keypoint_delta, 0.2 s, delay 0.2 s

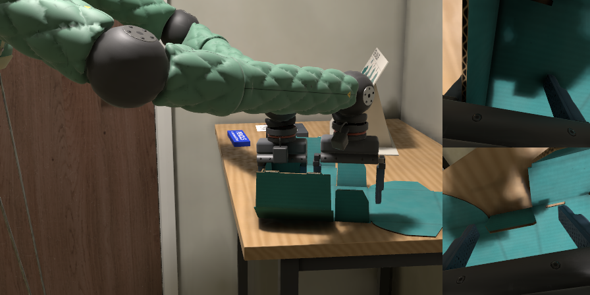R 248 412 1212, 0 100 -1, -98 0 19, 109. L 134 458 1387, 3 100 -1, 98 -3 -19, 80. Base. Camera 471, 0 25 97, 100 2 0

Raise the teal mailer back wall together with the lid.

R485501501501500501501501501 L502509500498503501489497502 B500500500
